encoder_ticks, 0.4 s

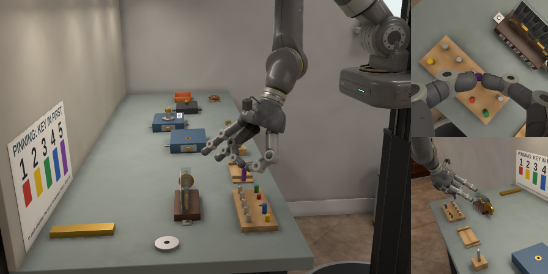R joints 3 40 38 123 70 -25 13, 566 296 114, 45 26 -85, 58 -81 6, 4, tips 0 -16 158, 30 113 166, 0 12 160, -30 113 166. Torso joints 865. Base. Camera 791 1256 504, -13 -95 -30, -99 14 -3
2079,2508,2481,3442,2845,1769,2198,4,0,-16,158,30,113,166,0,12,160,-30,113,166,865,0,0,2048

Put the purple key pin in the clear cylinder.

2089,2524,2415,3301,3158,1872,1771,0,0,-13,157,30,112,167,0,8,158,-30,111,167,865,0,0,2048
